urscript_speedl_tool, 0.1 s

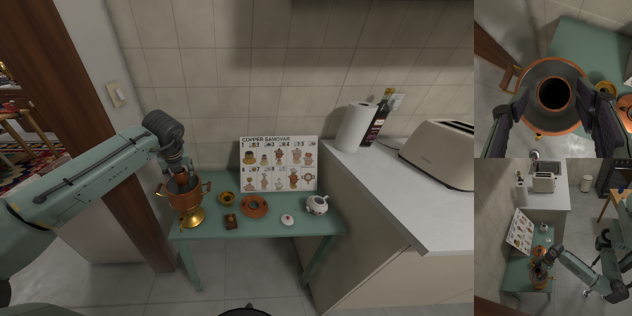R -211 371 448, -17 89 43, 92 -1 38, 62. Base. Camera 647, 0 57 82, 100 0 0

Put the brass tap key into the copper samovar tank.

speedl(in_tool([-0.080, 0.028, -0.155, -0.01, -0.08, 0.09]), a=5)
rq_move(190)
set_base([0.000, 0.000, 0.00])
